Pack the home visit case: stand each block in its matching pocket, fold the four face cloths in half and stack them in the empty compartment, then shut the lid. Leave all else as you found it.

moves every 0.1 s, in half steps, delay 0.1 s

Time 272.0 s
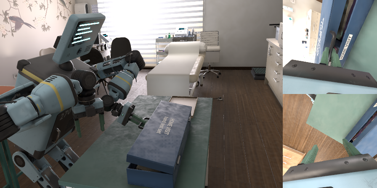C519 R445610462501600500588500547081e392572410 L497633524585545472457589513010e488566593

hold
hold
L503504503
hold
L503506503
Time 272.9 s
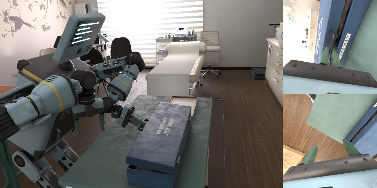C519 R445610462501600500588500547081e392572410 L497636524585545473457589513010e488568591

L501510503
L501512503
L501512503
L501510503
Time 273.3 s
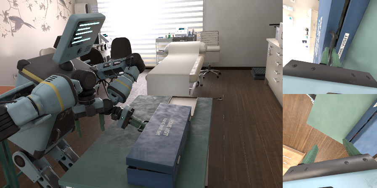C519 R445610462501600500588500547081e392572410 L496638524586544473458590513010e488570590

L501510503503500499500
L501510503
L501510503
L503510503503498499500
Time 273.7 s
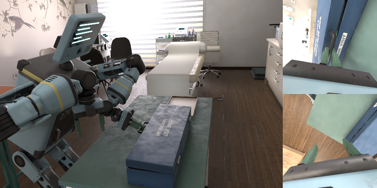C519 R445610462501600500588500547081e392572410 L496640524586544473458590513010e488572589

L503510503
L503510503
L501512503503500497500
L503512503
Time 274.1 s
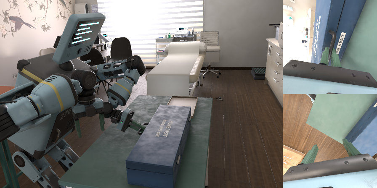C519 R445610462501600500588500547081e392572410 L496641524586543473459590512010e488573589

L503512503
L502500501502500501500
hold
hold
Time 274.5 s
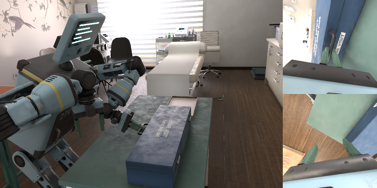C519 R445610462500600500588500547081e392572410 L496642524586542473459591512010e488574588

hold
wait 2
L502500501503500499505
hold
L502500501
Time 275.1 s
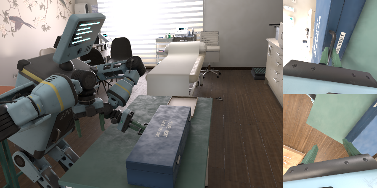C519 R445610462501600500588500547081e392572410 L496642524586542473460591512015e488573588

hold
hold
L500500500502500501500
L500500500502500501506
hold
